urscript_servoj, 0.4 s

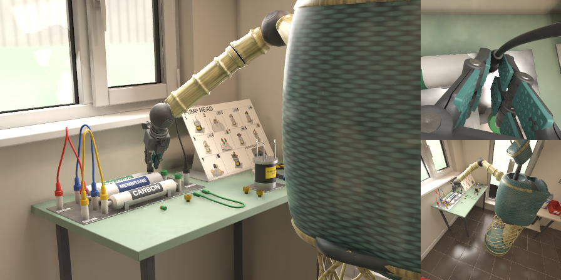R joints 109 43 37 87 63 47 -83, 917 -467 873, 48 -34 -81, -57 -82 0, 13. Torso joints 691. Base. Camera -200 1024 1316, 49 -85 -19, -87 -50 -2
servoj([1.9067, 0.7459, 0.6461, 1.5179, 1.1074, 0.8216, -1.4563])
rq_move(226)
set_torso([0.691])
set_base([0.000, 0.000, 0.0000])

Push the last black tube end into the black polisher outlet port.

servoj([1.8750, 0.7353, 0.6463, 1.4867, 1.1319, 0.7943, -1.4709])
rq_move(255)
set_base([0.000, 0.000, 0.0001])
